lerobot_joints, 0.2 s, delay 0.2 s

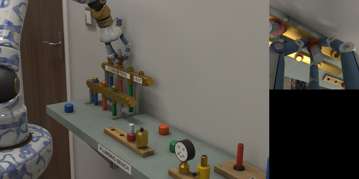R joints -31 30 -41 87 14 49 105, 636 -15 204, 36 -16 -92, -41 -91 0, 22, tips 0 -21 146, 18 9 147, -15 8 145. Torso joints 528. Base. Camera -685 -931 541, 81 52 -28, 54 -84 0
{"j1.pos": -31.2, "j2.pos": 29.6, "j3.pos": -40.6, "j4.pos": 86.7, "j5.pos": 14.0, "j6.pos": 48.8, "j7.pos": 104.9, "grip.pos": 16, "thumb_x.pos": 0.0, "thumb_y.pos": -20.7, "thumb_z.pos": 145.8, "index_x.pos": 17.8, "index_y.pos": 8.9, "index_z.pos": 146.5, "middle_x.pos": -14.5, "middle_y.pos": 8.5, "middle_z.pos": 145.2, "t1.pos": 527.6, "forward.pos": 0.0, "left.pos": 0.0, "turn_left.pos": 0.0}

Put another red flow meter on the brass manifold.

{"j1.pos": -29.9, "j2.pos": 29.6, "j3.pos": -38.8, "j4.pos": 85.8, "j5.pos": 12.8, "j6.pos": 48.6, "j7.pos": 98.5, "grip.pos": 16, "thumb_x.pos": 0.0, "thumb_y.pos": -21.6, "thumb_z.pos": 145.9, "index_x.pos": 18.6, "index_y.pos": 9.1, "index_z.pos": 146.5, "middle_x.pos": -14.6, "middle_y.pos": 8.8, "middle_z.pos": 145.1, "t1.pos": 527.5, "forward.pos": 0.0, "left.pos": 0.0, "turn_left.pos": 0.0}
